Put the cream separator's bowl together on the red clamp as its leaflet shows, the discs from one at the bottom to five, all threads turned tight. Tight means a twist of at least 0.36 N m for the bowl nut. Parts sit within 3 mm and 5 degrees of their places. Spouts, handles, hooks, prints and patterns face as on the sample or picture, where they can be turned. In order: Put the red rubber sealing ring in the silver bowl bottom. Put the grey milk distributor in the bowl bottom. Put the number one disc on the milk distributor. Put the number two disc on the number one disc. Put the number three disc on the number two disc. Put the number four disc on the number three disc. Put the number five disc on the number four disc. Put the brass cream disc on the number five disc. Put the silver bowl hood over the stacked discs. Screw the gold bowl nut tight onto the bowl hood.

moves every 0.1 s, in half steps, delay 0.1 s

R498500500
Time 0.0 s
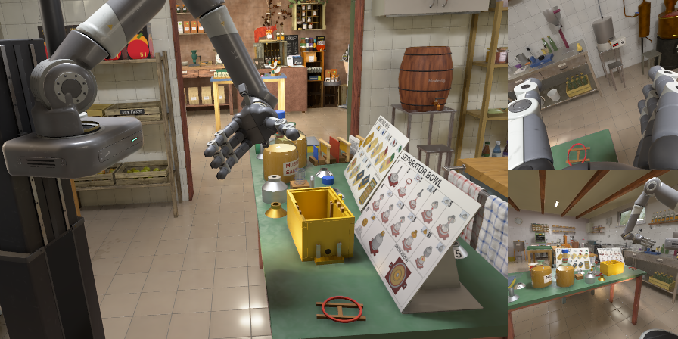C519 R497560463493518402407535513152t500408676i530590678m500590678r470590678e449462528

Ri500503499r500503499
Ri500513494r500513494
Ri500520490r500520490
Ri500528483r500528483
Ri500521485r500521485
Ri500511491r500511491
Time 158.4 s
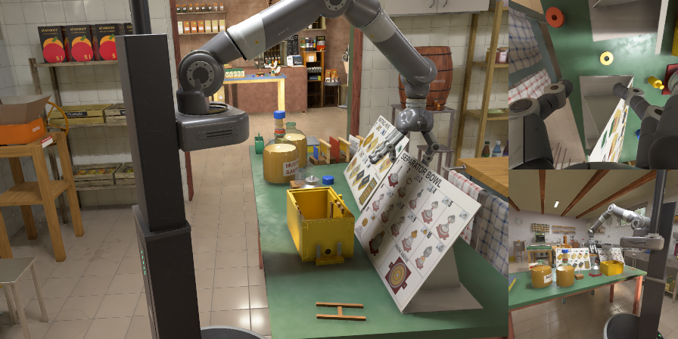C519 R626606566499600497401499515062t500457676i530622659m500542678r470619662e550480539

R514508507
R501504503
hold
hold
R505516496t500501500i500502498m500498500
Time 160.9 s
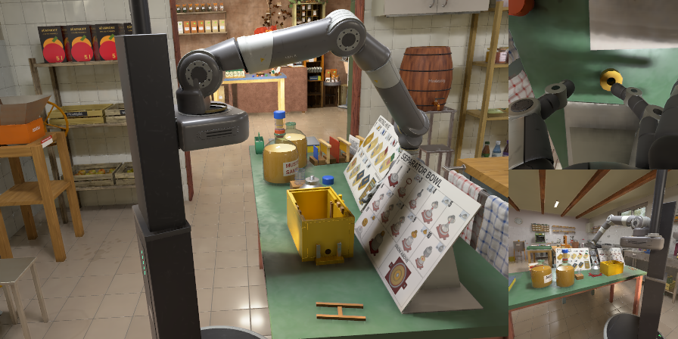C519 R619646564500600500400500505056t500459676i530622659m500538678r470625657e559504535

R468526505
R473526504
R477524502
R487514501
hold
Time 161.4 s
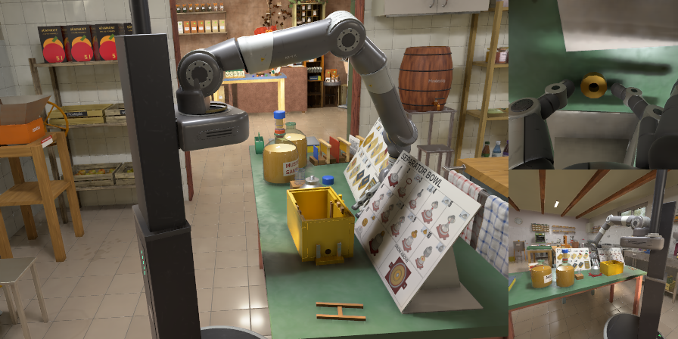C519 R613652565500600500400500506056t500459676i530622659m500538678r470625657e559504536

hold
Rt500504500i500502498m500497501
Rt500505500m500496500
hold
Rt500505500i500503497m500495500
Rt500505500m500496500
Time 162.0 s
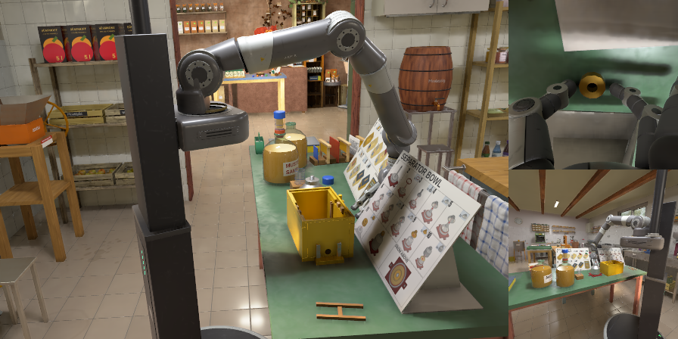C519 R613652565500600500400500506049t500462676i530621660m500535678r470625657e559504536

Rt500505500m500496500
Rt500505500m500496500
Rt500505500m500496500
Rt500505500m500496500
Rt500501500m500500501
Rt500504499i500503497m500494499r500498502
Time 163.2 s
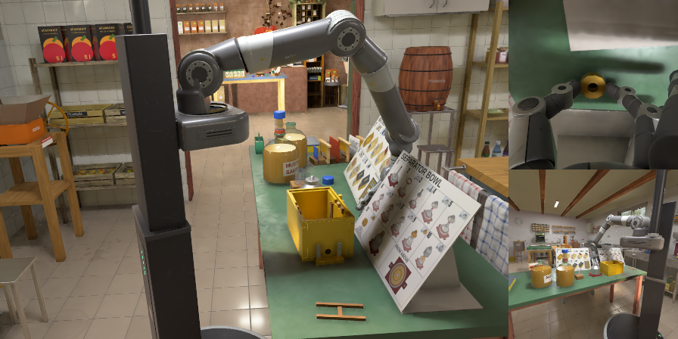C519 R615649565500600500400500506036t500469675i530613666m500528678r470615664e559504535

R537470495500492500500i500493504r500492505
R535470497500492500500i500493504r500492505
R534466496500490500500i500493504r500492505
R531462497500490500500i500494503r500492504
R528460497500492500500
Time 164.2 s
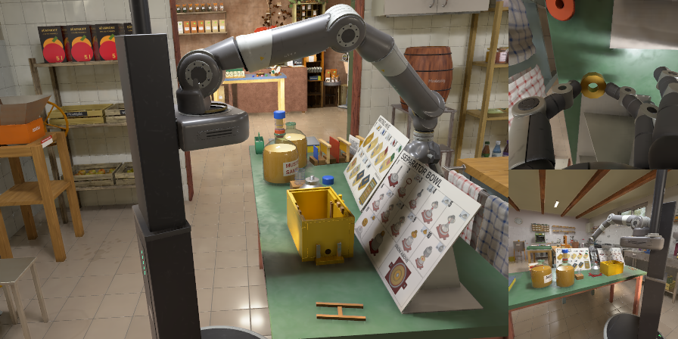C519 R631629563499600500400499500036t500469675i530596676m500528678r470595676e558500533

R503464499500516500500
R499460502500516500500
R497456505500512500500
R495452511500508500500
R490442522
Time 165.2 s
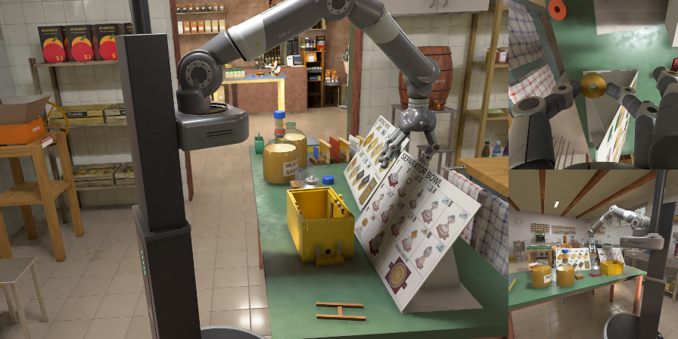C519 R623604567500600501401500513036t500469675i530595676m500528678r470594676e548476533

R397498489500482500500
R395504493500480500500
R396508501501478503500
R398510509501476503500
R398512516499478502500
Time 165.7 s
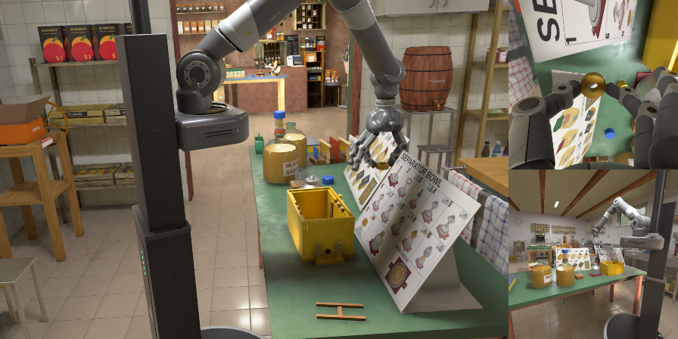C519 R598604565501600501400501496036t500469675i530595676m500528678r470594676e539463529

R399512522499478502500
R402514529499478502500
R405516535499478502500
R408516545501478503500
R412516550502478501500
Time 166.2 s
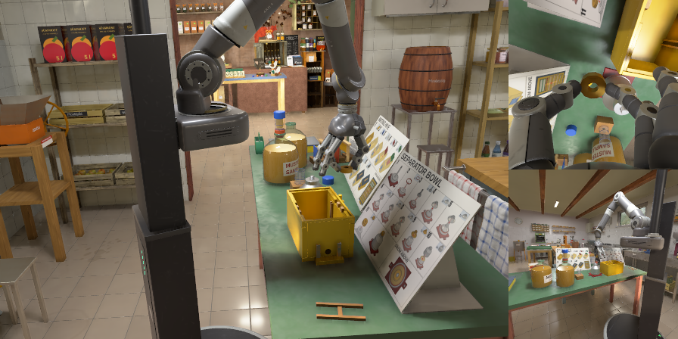C519 R567609574500600500404500472036t500470675i530595676m500528678r470594676e531455538

R418518556500480500500
R425518559499482502500
R444518549499486502500
R465518532500490500500e496508543
R485510516e496506524
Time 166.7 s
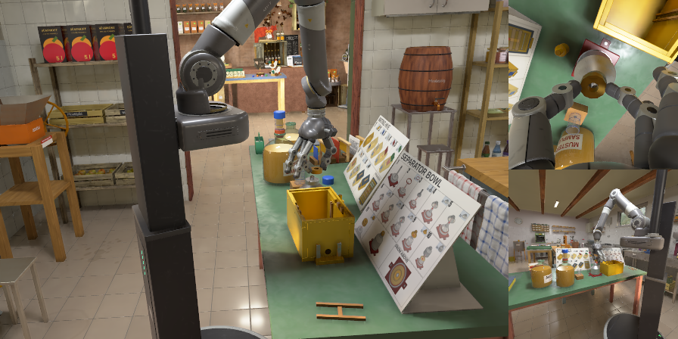C519 R548614588500600500410500457036t500470675i530595676m500528678r470594676e528455553

Re499502504
R500498500502500501500
hold
hold
R501510503
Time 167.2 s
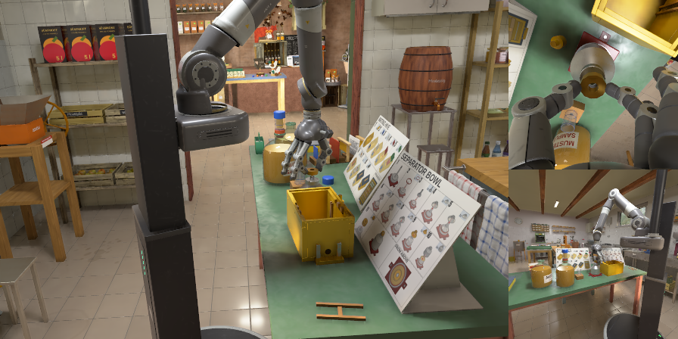C519 R547615589500600500411500455036t500470675i530595676m500528678r470594676e529455553

R499520504
R499520504
R501516503
R498510499
R498502499
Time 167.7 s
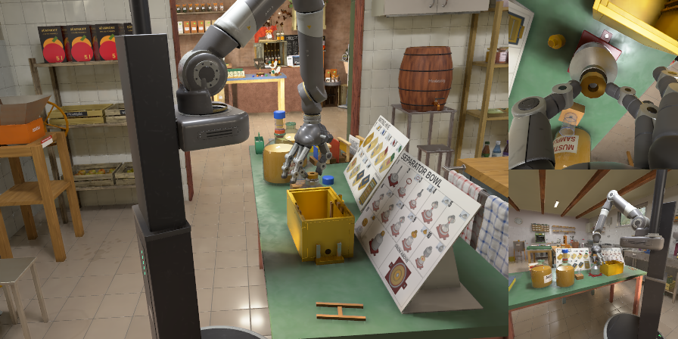C519 R547619590500600500411500455035t500470675i530595676m500528677r470594676e531458556

hold
hold
R500502500500528500500
R500502500500558500500
R500502500500580500500
R500502500499594502500
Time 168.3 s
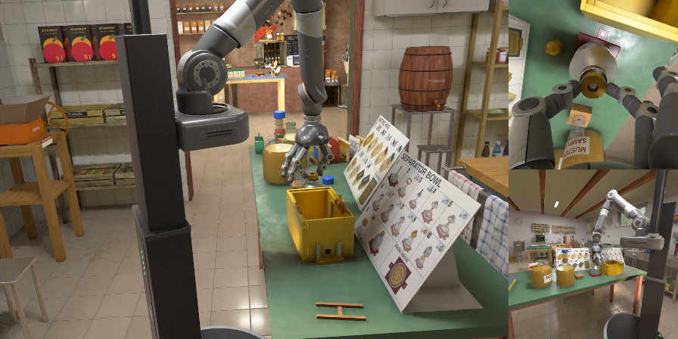C519 R547619590500600501401500483035t500469675i530595676m500528678r470594676e529458559

R500502500499602502500
R500502500500604500500e476498539
R498502499498602499500
R498502499498602499500
R498502499500602500500
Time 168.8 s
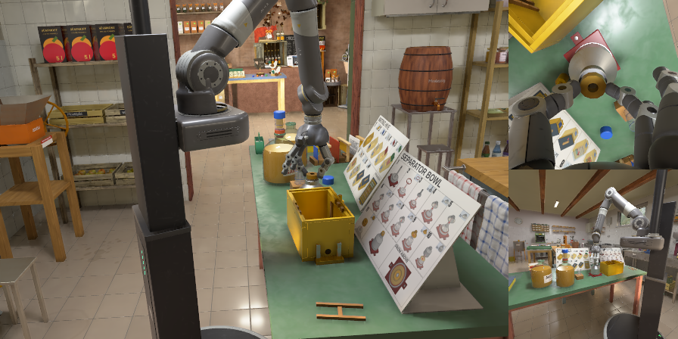C519 R547619590500600500423500564035t500469676i530595676m500528677r470594676e524457566

R498502499500602500500
R498502499500602500500
R498502499500602500500
R498502499502602501500
R497502501502602501500
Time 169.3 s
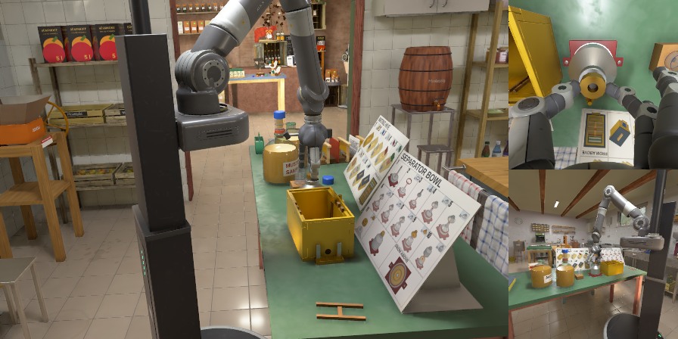C519 R547619589500600500520500598035t500469676i530595676m500528677r470594676e519457574

R497502501499602502500
R497502501499602502500
R497502501500602500500
R497502501500602500500
R496502502500602500500
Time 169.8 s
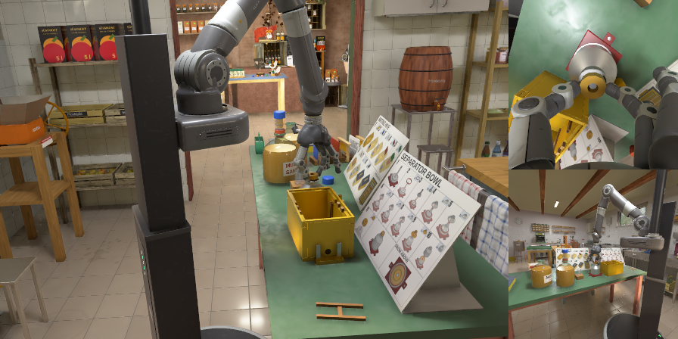C519 R547620589500600500593500538036t500469676i530595676m500528678r470594676e514458581

R496502502500602500500e471510541
R496502502500602500500
R498502503500602500500
R498502503500602500500
R498502503500602500500
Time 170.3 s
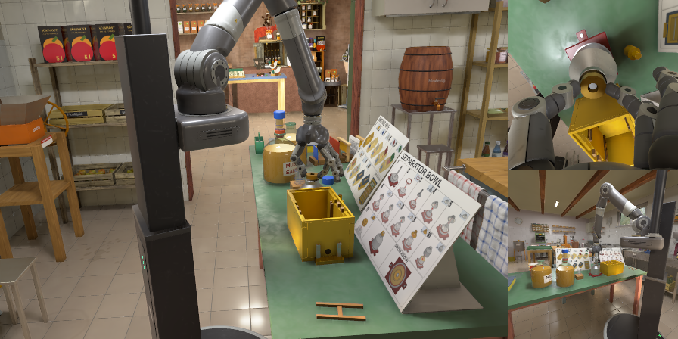C519 R547620589500600500583500444035t500469676i530595676m500528678r470594676e506461592

R498502503500602500500
R499502502500602500500
R499502502500602500500
R499502502500602500500
R501502503500602500500
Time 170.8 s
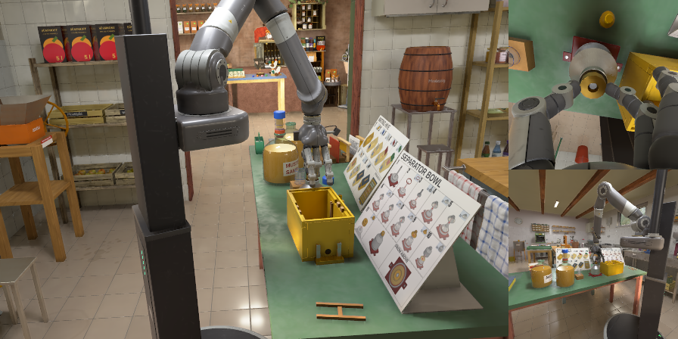C519 R546620589500600500510500400035t500469676i530595676m500528678r470594676e498465601

R501502503500602500500
R499502502500602500500
R499502502500602500500
R500502500500602500500
R500502500500602500500
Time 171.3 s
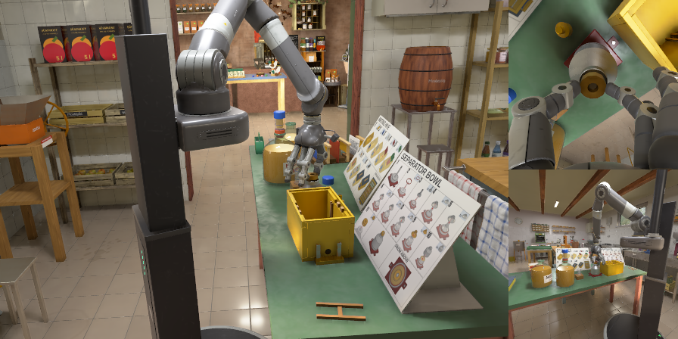C519 R547620590500600500417500444035t500469676i530595676m500528678r470594676e488475612

R500502500500602500500
R500502500500598500500
R500502500500586500500
R500502500500568500500
R497502501500538500500
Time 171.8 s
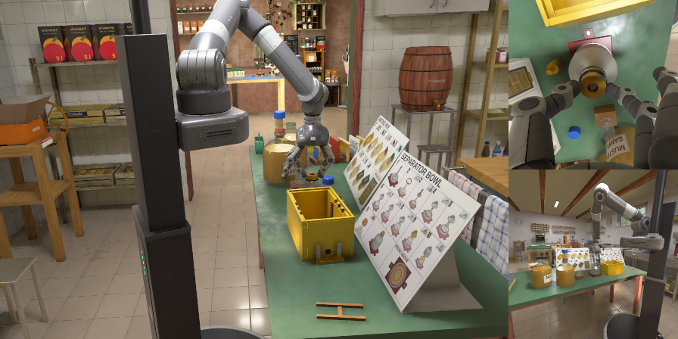C519 R547620590500600500404500529035t500469676i530595676m500528678r470594676e482482618

R498502499500514500500
hold
hold
R500498500
hold
R500500500
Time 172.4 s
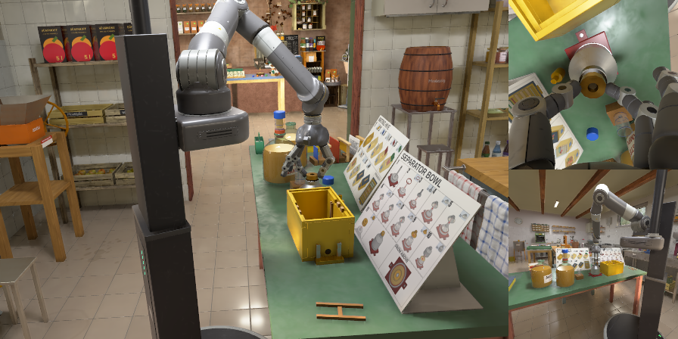C519 R547620590500600500408500540036t500469676i530595676m500528678r470594676e481483618

hold
Rt500507498i500499500m500489497
Rt500501500i500499500m500498500
Rt500499500i500501500m500501500
Rt500498500i500501500m500502500
Rt500497500m500503500
Rt500495500i500505498m500505500r500506498
Ri500516491r500518491
Ri500521487r500520489
Rt500499500i500519487r500518488
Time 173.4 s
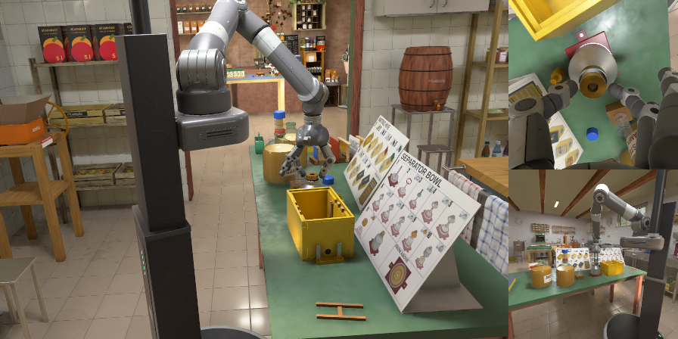C519 R547620590500600500408500540048t500463676i530605671m500534678r470606671e481483618

Ri500514490r500514490
R498502499500494500500i500508493r500510492
R497502498500482500500i500505496
R497502498500468500500
R499500497500450500500
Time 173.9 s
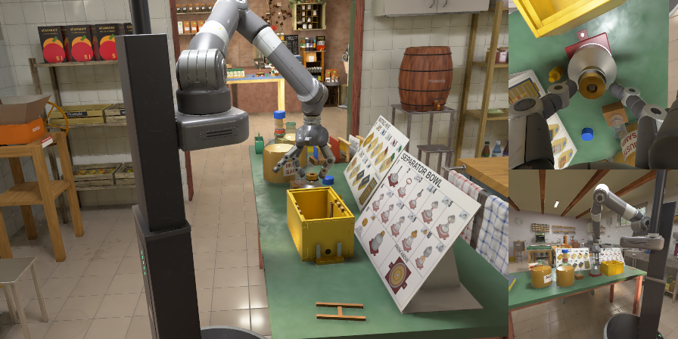C519 R547620590500600500405500531049t500463676i530624657m500535678r470623658e481482618

R498500499500430500500r500501499
R500500500500412500500
R501500498500408500500
R501500498500418500500
R500500500500440500500
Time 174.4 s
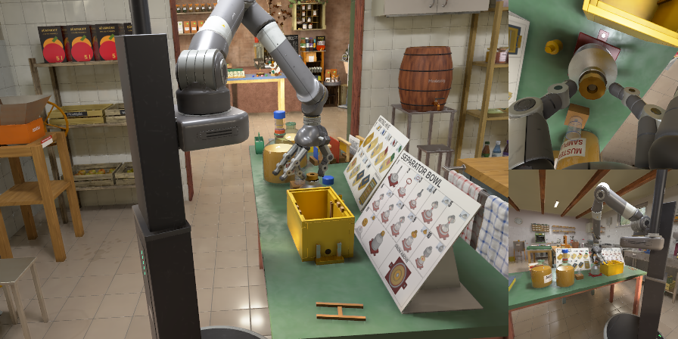C519 R547620589500600500413500452049t500463676i530625657m500535678r470625657e488474611

R500500500500470500500
hold
hold
Rt500503500m500497500
Rt500505500m500495500
Rt500505500m500495500
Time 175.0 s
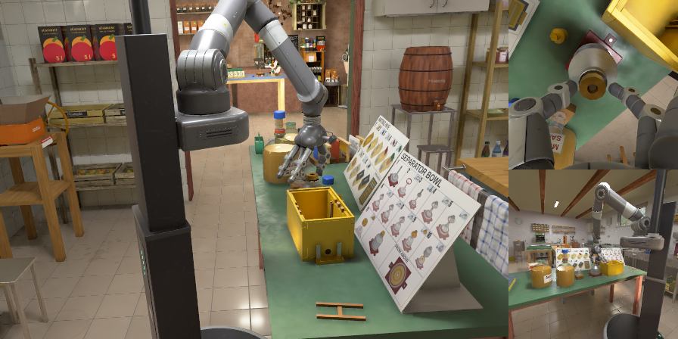C519 R547620589500600500420500440046t500464676i530625657m500534678r470625657e490473610

Rt500505500m500495500
Rt500502500m500495500
Rt500499500m500495500
Rt500504499m500495499r500499501
Rt500509497i500496503m500489496r500493506
Rt500514496i500492507m500483494
R500500500500518500500i500492506r500492506
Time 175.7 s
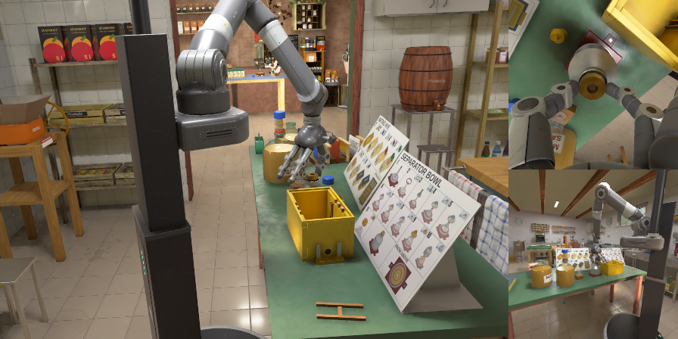C519 R547620589500600500420500440036t500468676i530622659m500528678r470621660e490473610

R500498500500540500500i500492506m500483495r500492506
R500498500500560500500i500492506r500492506
R500498500500576500500i500492505r500492505
R498498499500582500500i500492505r500492505
R498500499500582500500i500492505r500492505
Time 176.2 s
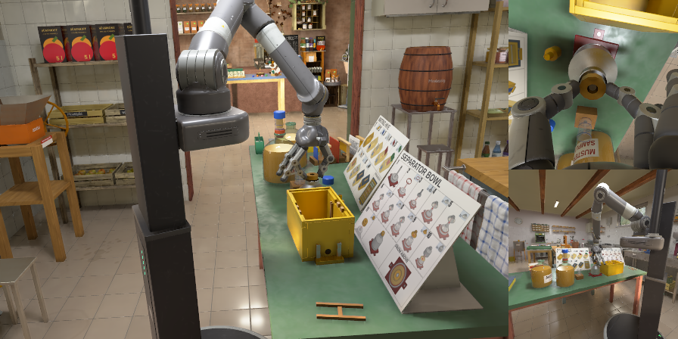C519 R547620590500600500401500488036t500469676i530609669m500527678r470609669e486477614

R498498499500572500500i500492505r500492505
R498498499500558500500i500492504r500492504
R498500499500534500500
R498498499500512500500r500496502
Ri500496501r500496502
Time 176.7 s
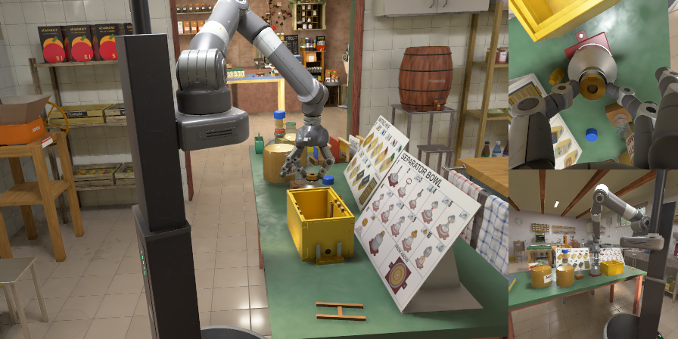C519 R547620590500600500408500540036t500468676i530598675m500527678r470598675e482483618

hold
Rt500510497i500498501m500486495r500498501
Rt500504499i500501500m500494498r500501500
Rt500499500i500503499m500501500r500502499
Rt500498500i500502499m500502500
Rt500497500m500503500
Rt500497500m500504500
R500500500t500496500i500512494m500505500r500512494
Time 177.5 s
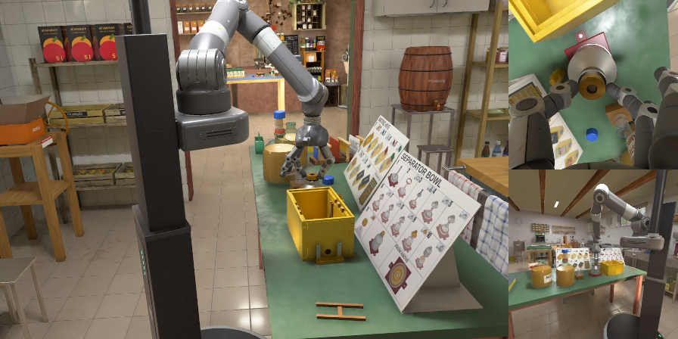C519 R547620590500600500408500540042t500465676i530597675m500530678r470597676e482482618

Ri500519489m500504500r500517490
Rt500499500i500519488m500503500r500516490
Ri500514489r500513490
Ri500510492r500512491
R500500500500490500500r500509493
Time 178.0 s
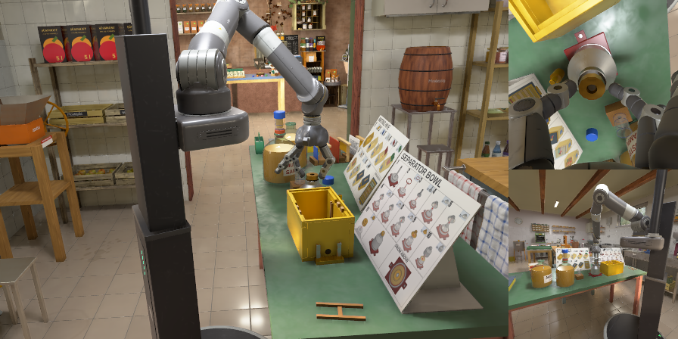C519 R547620590500600500408500540049t500462676i530617663m500535678r470615665e482482618

R500500500500474500500i500504497r500506495
R500500500500456500500
R498500499500440500500e508486491
R498500499500422500500r500502498
R500500500500408500500
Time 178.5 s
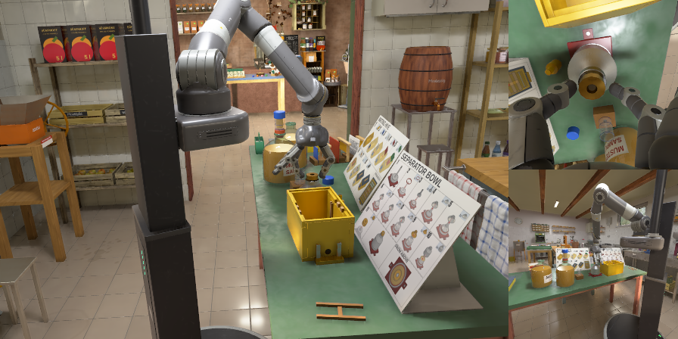C519 R547620590500600500400500508049t500463676i530625657m500535678r470623659e483480616

R501498498500412500500r500503497
R501498498500426500500
R500500500500456500500
R500500500500484500500
hold
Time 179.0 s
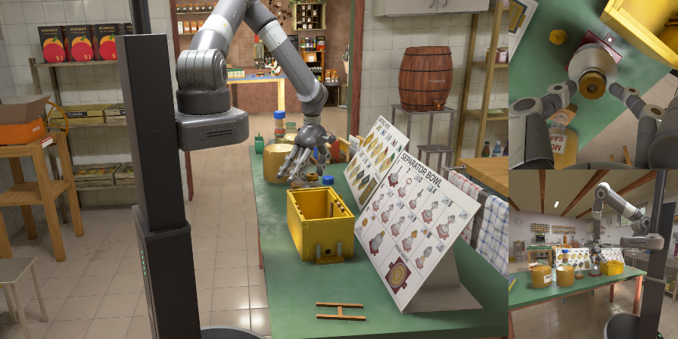C519 R547620589500600500420500440049t500463676i530625657m500535678r470622659e489474611

hold
Rt500502500m500497500r500502498
Rt500505500m500495500
Rm500495500
Rt500505500m500495500r500503497
Rt500505500m500495500
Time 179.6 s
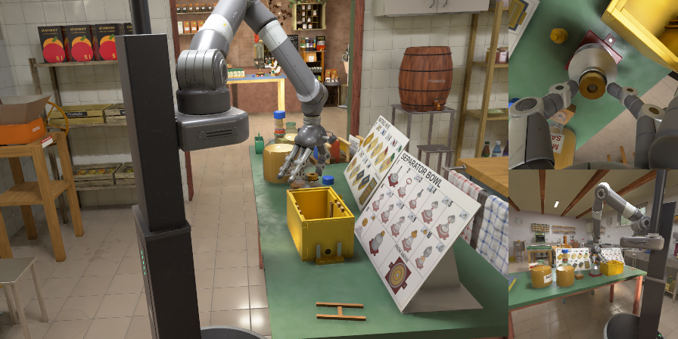C519 R547620589500600500420500440042t500466676i530625657m500531678r470621660e489474611

Rt500499500m500495500
Rt500502499m500497499
Rt500506498i500498502m500491497r500501499
Rt500512497i500494505m500485495r500497502
Rt500513497i500491508m500483495r500494505
R500500500500502500500i500492507m500483495r500493505
R500500500500518500500i500492506r500495503
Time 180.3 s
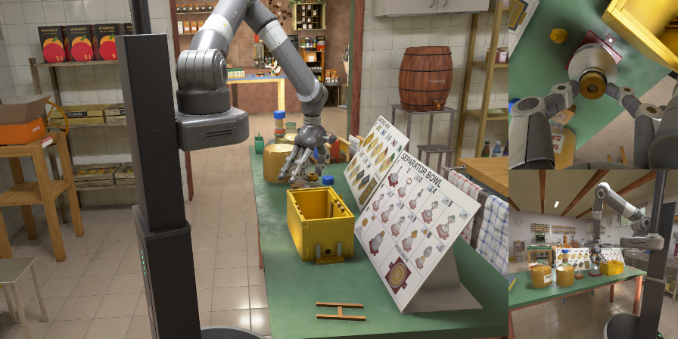C519 R547620589500600500420500440036t500468676i530619662m500527678r470615665e489474611

R500500500500540500500i500492506r500496503
R500500500500562500500r500493504
R500500500500576500500
R500500500500580500500i500499500r500496502
R498500499500582500500r500495502
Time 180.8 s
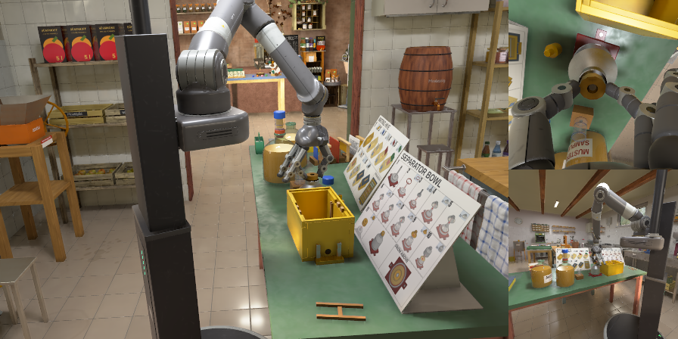C519 R547620590500600500401500489036t500469676i530609670m500527678r470604672e485479615

R498500499500572500500r500494503
R498500499500558500500i500495503r500494503
R498500499500534500500i500493504r500494503
R498500499500512500500
hold
